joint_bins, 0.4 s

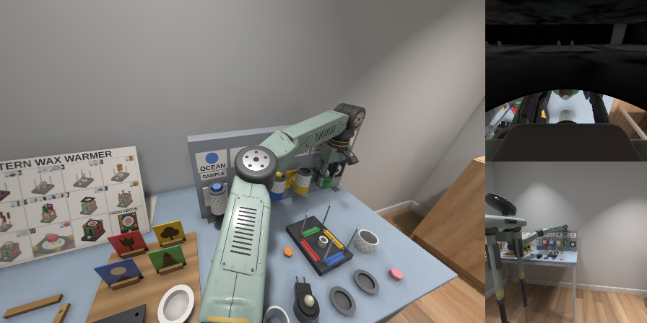R joints 21 110 90 58 75 101 101, 631 -493 121, 4 0 -100, -1 -100 0, 50. Torso joints 545. Base. Camera 242 -28 499, 82 -27 -51, -31 -95 0

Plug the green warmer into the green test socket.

128 127 129 126 129 128 129 145 128 128 128 128
